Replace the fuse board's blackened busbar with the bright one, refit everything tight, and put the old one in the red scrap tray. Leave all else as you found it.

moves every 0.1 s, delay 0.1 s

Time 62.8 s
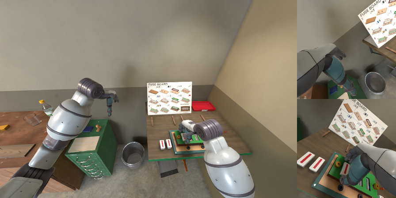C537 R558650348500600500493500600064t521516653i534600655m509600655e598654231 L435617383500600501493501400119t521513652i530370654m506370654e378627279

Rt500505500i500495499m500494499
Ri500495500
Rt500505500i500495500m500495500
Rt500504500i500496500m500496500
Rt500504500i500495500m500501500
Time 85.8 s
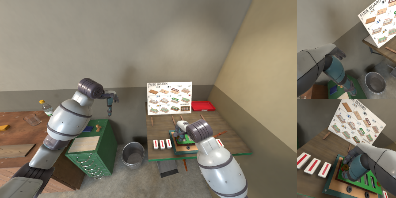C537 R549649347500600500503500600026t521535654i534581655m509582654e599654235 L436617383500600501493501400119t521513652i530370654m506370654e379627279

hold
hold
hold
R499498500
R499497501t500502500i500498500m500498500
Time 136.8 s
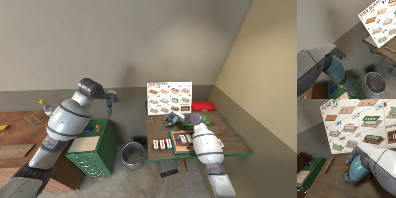C537 R533664390422562490493507600023t522529653i522589654m509555592e584653257 L435617383500600501493501400119t521513652i530370654m506370654e378627279

R501483499502500487500
R502476498503499484500i500498500
R503477495503499483500i501497499
R506480493503499482500
R507483491503499482500
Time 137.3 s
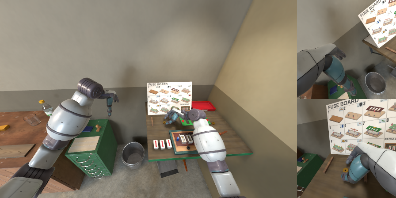C537 R535655389440580493494504600022t522529653i522589655m509555592e591650259 L435617383500600501493501400119t521513652i530370654m506370654e378627279

R509486490503499482500i500499500
R510490488502499482500
R512493486502499482500
R512496486502499484500
R508498491501499490500
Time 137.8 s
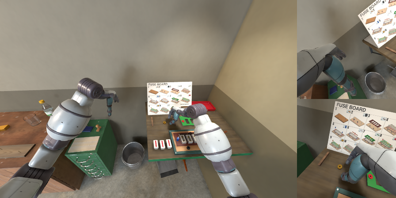C537 R542650383469595498494500600022t522529653i523587655m509555592e600646259 L435617383500600501493501400119t521513652i530370654m506370654e378627279

hold
hold
R500500501
hold
hold
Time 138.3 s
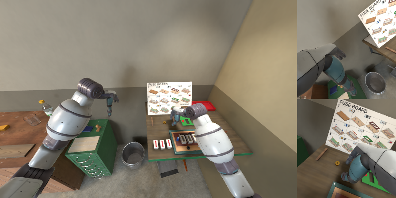C537 R544650381474597498493500600022t522529653i523587655m509555592e601645259 L435617382500600501493501400119t521513652i530370654m506370654e378627279

Rt500495502i499507502
Rt499481502i498521502
Rt500472501i499530500
Rt500469499i500530498
Rt501474497i501523496
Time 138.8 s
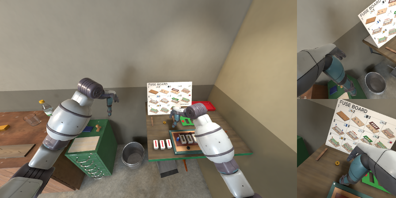C537 R544650381474597498493500600063t521502655i521617656m509555592e601645259 L435617383500600501493501400119t521513652i530370654m506370654e378627279

Rt500484497
hold
hold
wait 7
R502499499500500499500t500503501i499491502
R504498497500500498500t500506502i500487502
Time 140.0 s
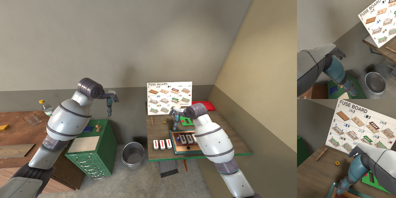C537 R544650381474597498493500600085t521486652i522629653m509555592e601645259 L435617383500600501493501400119t521513652i530370654m506370654e378627279

R506497495500501498500t500509501i500485501
R507498494500501498500t500511501i500488500
R508498493500501497500t500511500i500490500
R510499493500500497500t500510499i500490497
R511499492500500497500t500510500i501489492
